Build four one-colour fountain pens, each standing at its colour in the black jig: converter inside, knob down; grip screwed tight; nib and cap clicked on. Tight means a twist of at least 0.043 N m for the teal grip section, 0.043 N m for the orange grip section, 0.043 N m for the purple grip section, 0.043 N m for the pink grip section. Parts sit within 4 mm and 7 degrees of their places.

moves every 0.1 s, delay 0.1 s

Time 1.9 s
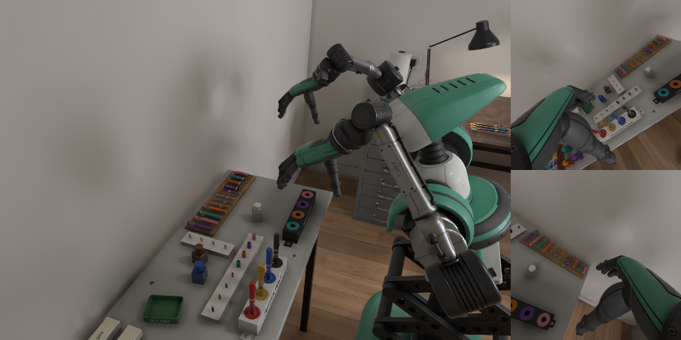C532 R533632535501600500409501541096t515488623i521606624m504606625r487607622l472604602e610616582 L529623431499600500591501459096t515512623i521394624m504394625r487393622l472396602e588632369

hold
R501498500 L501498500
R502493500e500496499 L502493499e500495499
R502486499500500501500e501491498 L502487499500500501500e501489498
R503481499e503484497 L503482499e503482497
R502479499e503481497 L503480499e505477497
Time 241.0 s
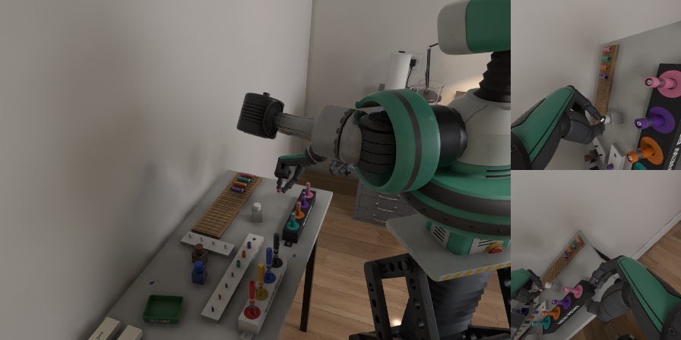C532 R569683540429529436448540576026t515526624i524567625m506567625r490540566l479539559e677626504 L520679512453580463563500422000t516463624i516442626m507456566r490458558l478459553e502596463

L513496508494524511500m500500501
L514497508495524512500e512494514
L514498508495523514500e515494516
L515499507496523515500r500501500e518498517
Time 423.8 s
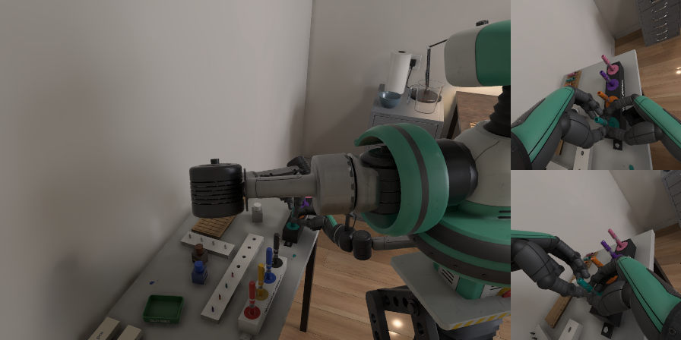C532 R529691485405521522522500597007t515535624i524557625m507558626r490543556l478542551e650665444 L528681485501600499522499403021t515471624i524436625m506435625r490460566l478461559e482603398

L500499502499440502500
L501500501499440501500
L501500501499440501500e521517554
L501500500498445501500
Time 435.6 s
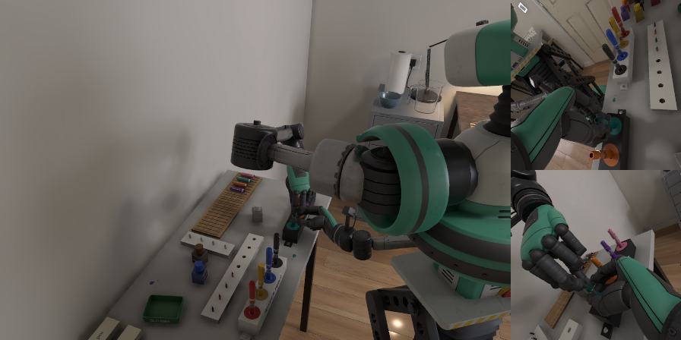C532 R529691485405521522522500597006t517535624i525557625m508558625r490543556l478542551e650664444 L528682487501600500479500598002t515462624i524445626m506445625r490457556l478459551e498604441

L501500500
hold
Lt499490497i499506498m500505498
Lt500498499i500502499m500501499
L500500501t500501500i500499500m500499500
L500500501500499500500t500501500i499499500m500498500
L500500501500495500500t500502500i499498500m500498500
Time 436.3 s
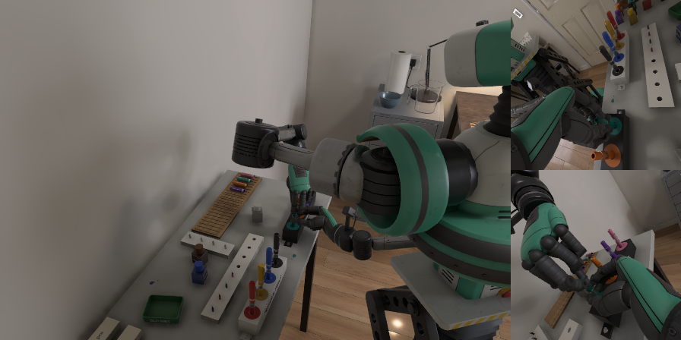C532 R529691485405521522522500597007t517535624i525557625m508558625r490543556l478542551e650665444 L528682487500600500481500598004t516463624i525444626m506444626r490457556l478459551e499603442

L500500500500483500500t500503500i499498500m500498500
L499500500500469500500t500507500i500493499m500493500r500501502l500501501
L498500500500455500500i500493499m500493500r500503503l501503503e485501478
L498499500500447500500r500501505l501502505
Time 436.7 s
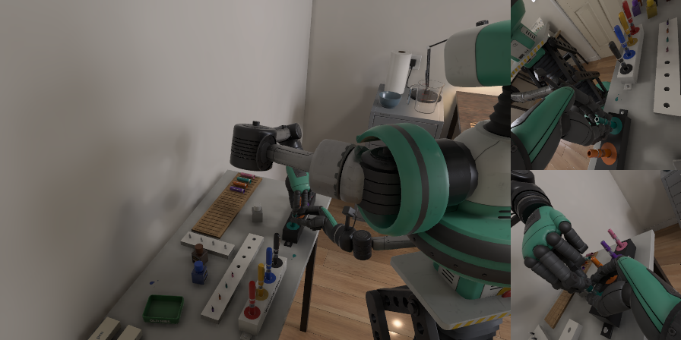C532 R529691485405521522522500597006t517535624i525557625m508558625r490543556l478542551e650665444 L528682487500600500459500591012t515466624i524439626m506440626r490457556l478459551e497605439

L498499499499444500500i500498500r500501503
L498500498499443500500i500501500r499499505e479497456
L498499498500442500500r500501505l500500502
L499499498500442500500
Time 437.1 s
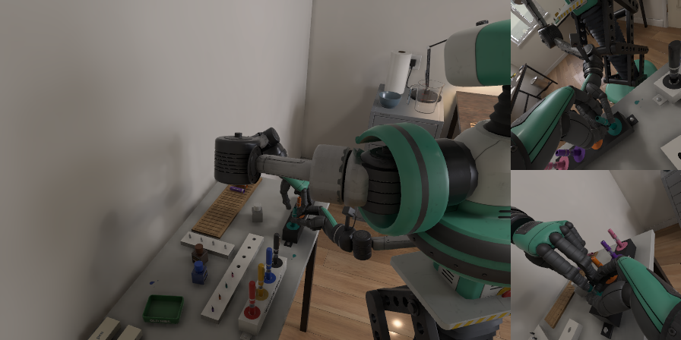C532 R529691485405521522522500598006t517535624i525557625m508558625r490543556l478542551e650664444 L527682487500600499407500536021t515470624i524434625m506435626r490459561l479461556e489604425

L499499498500443501500r500501503l500500502
L500500497500445501500
L500500497501452500500l501500502
L501500498501459500500
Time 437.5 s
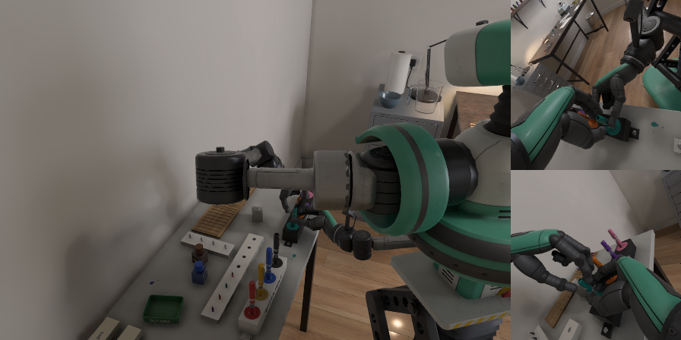C532 R529691485405521522522500598006t517535624i525557625m508558625r490543556l478542551e650664444 L527682487499600498409498458020t515471624i524435625m506435626r490460566l478461558e482602406

L501500499500463500500
L501499499500465500500
L501499499500466500500
L501499498500466500500
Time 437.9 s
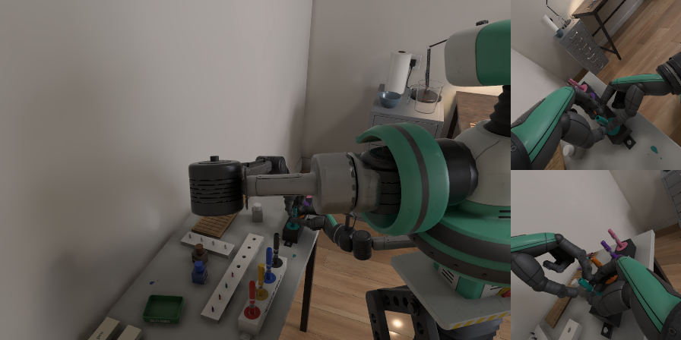C532 R529691485405521522522500597006t517535624i525557625m508558625r490543556l478542551e650664444 L527682486500600499445499416020t515471624i524435625m506435626r490460566l479461559e482601396

L501500499500464501500
L501500500500461501500
L501500500500458501500e500504516
L501500500500452501500
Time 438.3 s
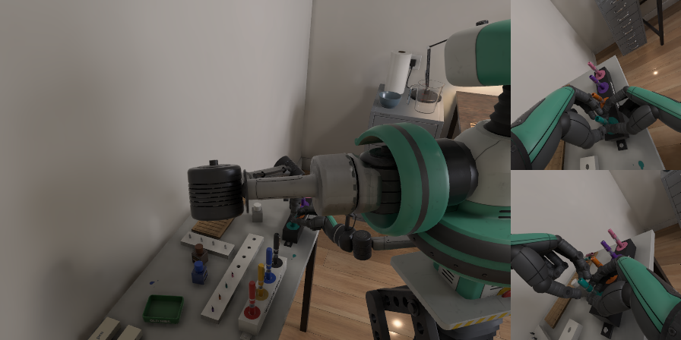C532 R529691485405521522522500597006t516535624i525557625m508558625r490543556l478542551e650664444 L527682485500600499493499400020t515471624i524435625m506435626r490460566l479461559e482602395

L501499501500446501500
L501500501500443501500
L501500501499442501500e513515556
R500500500500500501500 L501500500499442501500
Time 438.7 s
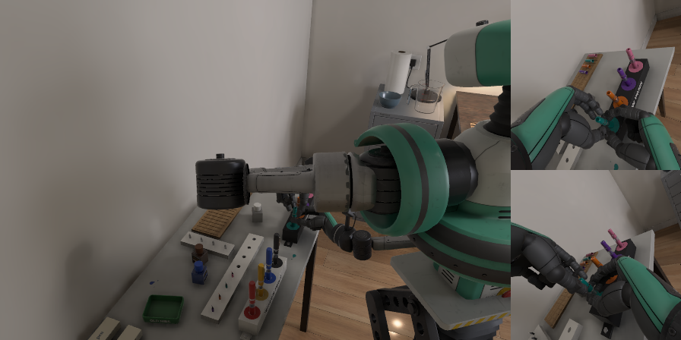C532 R529691485405521522522500597006t516535624i525557625m508558625r490543556l478542551e650664444 L528682485501600500561500421020t515471624i524435625m506435626r490460566l479461559e484606409

L501499501498443502500
L502500500498451501500e520515539
L502500500498461501500
L501500500499476501500
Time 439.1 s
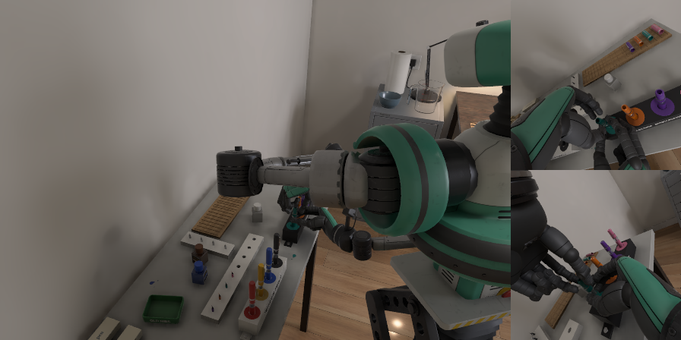C532 R529691485405521522522500597006t517535624i525557625m508558625r490543556l478542551e650665444 L528682486501600501599500486020t515471624i524435625m506435626r490460566l479461559e491613428

hold
hold
hold
L500500501t500496500i500505500m500506499
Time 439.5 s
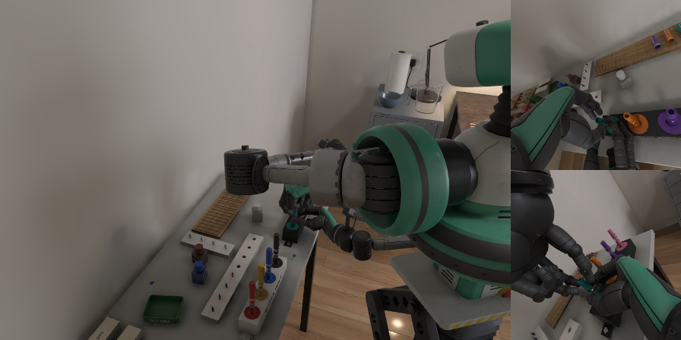C532 R529691485405521522522500597006t517535624i525557625m508558625r490543556l478542551e650665444 L529682486500600500600500507020t515471624i524435625m506435626r490460566l479461559e494614431

L501500502499501500500
Li500505500m500506500
L501499500500501500500t499496500i500505500m500504500
Li500505500m500505500
